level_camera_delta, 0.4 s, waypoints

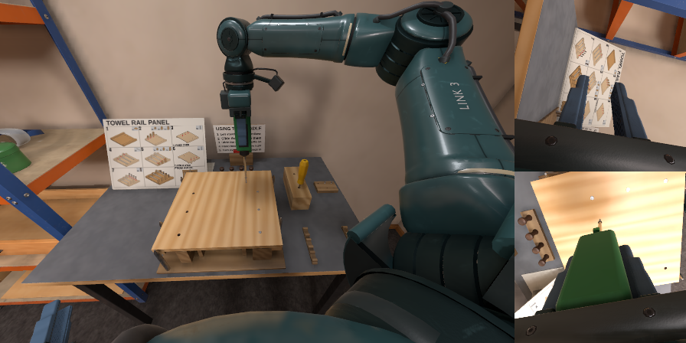R -39 214 427, 0 100 0, 5 0 -100, 42. L -394 430 98, -51 2 86, -2 -100 1, 26. Base. Head -32 38. Camera 541, 0 62 79, 100 0 0

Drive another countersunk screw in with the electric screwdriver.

R336515503500500501490 L500500500 B500500500
